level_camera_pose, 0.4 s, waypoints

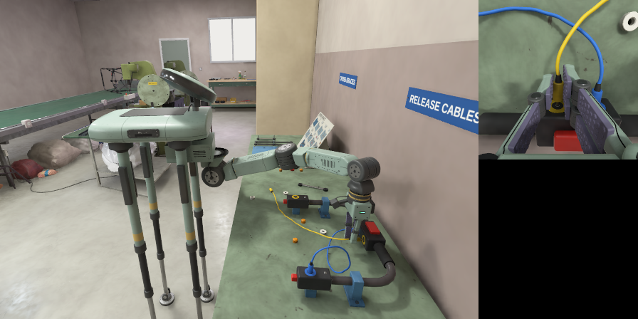R 369 567 730, 0 100 0, 9 0 100, 12. Base. Camera 633, -1 36 93, 100 2 0
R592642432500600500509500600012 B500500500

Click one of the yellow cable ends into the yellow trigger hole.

R596642432500600500509500600000
